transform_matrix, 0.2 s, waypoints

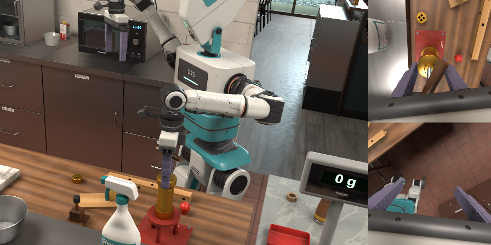R 366 -246 404, 0 0 -100, 0 -100 0, 128. L 501 411 219, 0 0 -100, -63 -78 0, 58. Camera 1078 1268 885, -53 -73 -42, -83 55 9
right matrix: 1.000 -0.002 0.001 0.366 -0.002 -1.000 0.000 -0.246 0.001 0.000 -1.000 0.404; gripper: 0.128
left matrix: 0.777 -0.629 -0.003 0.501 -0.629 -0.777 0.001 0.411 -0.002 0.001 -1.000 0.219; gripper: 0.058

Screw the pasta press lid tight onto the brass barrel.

right matrix: 1.000 -0.003 0.001 0.365 -0.003 -1.000 0.000 -0.246 0.001 0.000 -1.000 0.404
left matrix: 0.818 -0.575 -0.003 0.500 -0.575 -0.818 0.000 0.411 -0.003 0.001 -1.000 0.217; gripper: 0.048
